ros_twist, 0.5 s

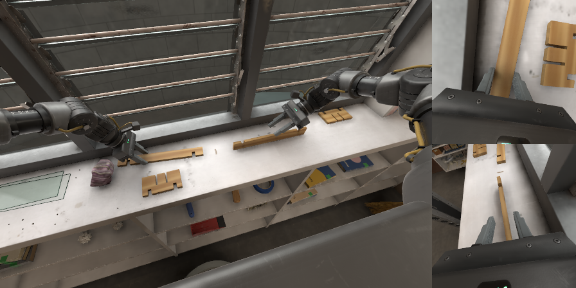R 555 -390 76, 0 77 -64, 100 0 0, 41. L 600 146 18, -5 -42 -91, -99 10 0, 40. Base. Camera 124 -21 614, 61 -17 -78, -27 -96 0

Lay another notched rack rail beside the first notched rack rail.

right_twist: {linear: {x: -0.023, y: 0.100, z: 0.076}, angular: {x: 0.04, y: -0.25, z: 0.19}}
right_gripper: {position: 0.041}
left_twist: {linear: {x: -0.012, y: 0.000, z: 0.026}, angular: {x: 0.00, y: 0.00, z: 0.00}}
left_gripper: {position: 0.000}
cmd_vel: {linear: {x: 0.000, y: 0.000}, angular: {z: 0.000}}
